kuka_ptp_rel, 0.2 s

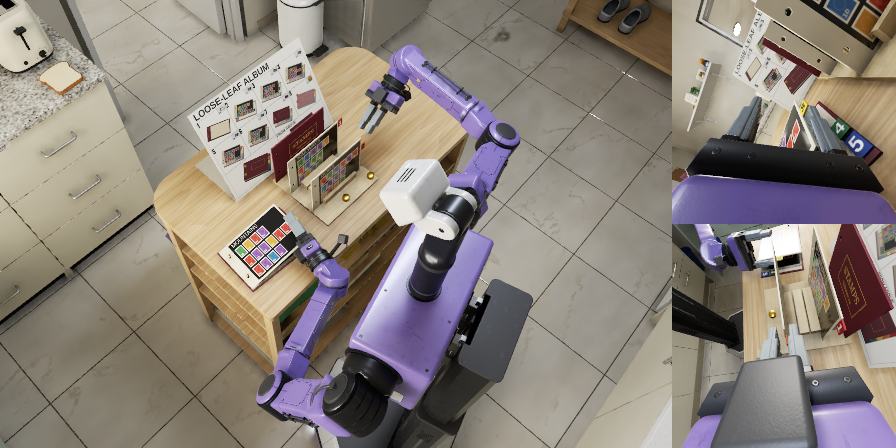R joints 144 107 45 87 -13 -118 -44, 399 -487 185, 17 75 -64, 97 -25 -4, 16. L joints 35 8 91 93 137 -68 -137, 458 -171 76, 88 -48 6, -9 -29 -95, 61. Torso joints 796. Base. Camera 19 495 1453, 21 -45 -87, -88 -47 3

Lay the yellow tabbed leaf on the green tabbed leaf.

R: PTP_REL {A1 0.35, A2 0.89, A3 -2.60, A4 2.79, A5 -3.12, A6 4.66, A7 -2.01}
L: PTP_REL {A1 -0.33, A2 -1.40, A3 0.07, A4 -0.87, A5 0.48, A6 -0.79, A7 -1.01}
L: GRIP(73.8)
